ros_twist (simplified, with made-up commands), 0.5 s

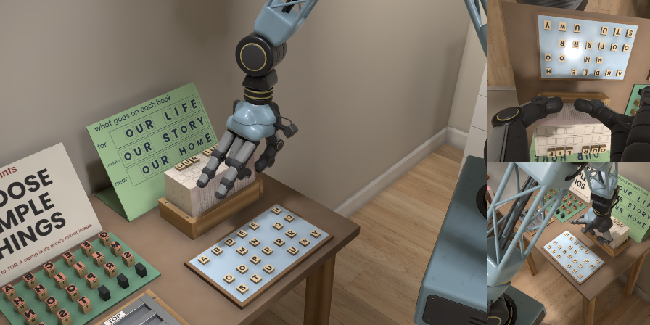R 592 -86 917, 3 9 -100, 29 95 10, 17, tips 0 -22 158, 30 125 157, 0 19 160, -30 122 160. Camera 131 787 1608, 40 -73 -56, -88 -47 -2

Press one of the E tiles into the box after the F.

twist: {linear: {x: -0.034, y: 0.057, z: -0.159}, angular: {x: -0.04, y: 0.03, z: -0.01}}
gripper: {position: 0.018}
thumb: {thumb_x: 0.000, thumb_y: 0.000, thumb_z: 0.000}
index: {index_x: 0.000, index_y: 0.000, index_z: 0.000}
middle: {middle_x: 0.000, middle_y: 0.000, middle_z: 0.000}
ring: {ring_x: 0.000, ring_y: 0.000, ring_z: 0.000}
